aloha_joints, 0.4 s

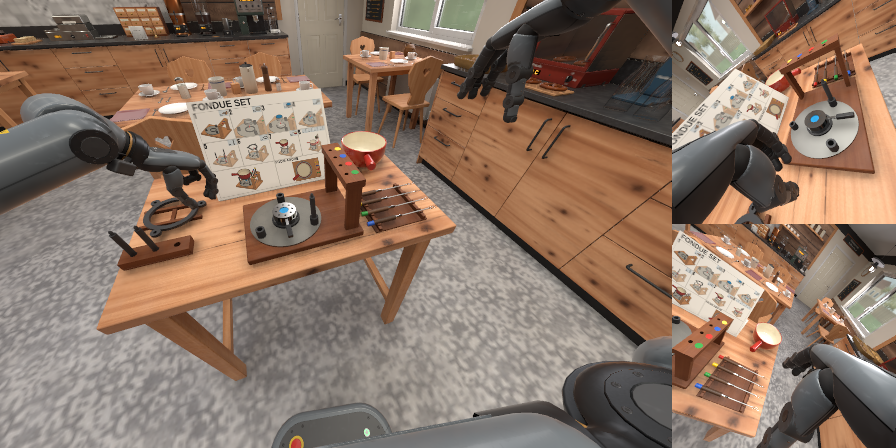R joints 53 89 -8 115 89 -97 40, 512 -325 1160, 0 0 -100, 100 0 0, 96, tips 17 -13 122, 29 106 123, 6 107 125, -18 107 121. L joints 53 87 -40 117 97 -60 5, 568 240 965, 0 -1 -100, -77 64 0, 26, tips 17 -26 124, 25 -68 124, 6 -68 125, -13 -40 67. Torso joints 529. Base. Camera 130 -11 1286, 70 -9 -71, -13 -99 0
[0.925, 1.524, -0.690, 2.043, 1.685, -1.048, 0.086, 0.27, 0.017, -0.026, 0.124, 0.025, -0.068, 0.124, 0.006, -0.068, 0.125, -0.013, -0.040, 0.067, 0.932, 1.552, -0.148, 2.013, 1.555, -1.698, 0.704, 1.00, 0.017, -0.013, 0.122, 0.029, 0.106, 0.123, 0.006, 0.107, 0.125, -0.018, 0.107, 0.121, 0.529, 0.000, 0.000, 0.000]

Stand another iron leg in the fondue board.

[0.769, 1.706, -0.626, 1.955, 1.873, -0.974, -0.144, 0.26, 0.017, -0.026, 0.124, 0.025, -0.068, 0.124, 0.006, -0.068, 0.125, -0.013, -0.040, 0.066, 0.933, 1.552, -0.149, 2.014, 1.554, -1.699, 0.705, 1.00, 0.017, -0.013, 0.122, 0.029, 0.106, 0.124, 0.006, 0.107, 0.125, -0.018, 0.107, 0.121, 0.529, 0.000, 0.000, 0.000]
